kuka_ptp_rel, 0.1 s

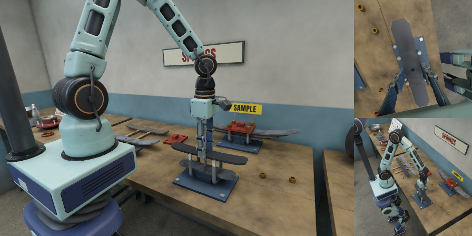R joints 7 21 -35 130 21 35 -148, 309 -225 133, 0 0 -100, -100 0 0, 50. Torso joints 380. Base. Camera -233 -484 431, 79 54 -29, 55 -83 -6

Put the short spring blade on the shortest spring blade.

PTP_REL {A1 1.20, A2 1.12, A3 1.24, A4 0.45, A5 1.36, A6 -1.52, A7 -1.29}
GRIP(39.7)
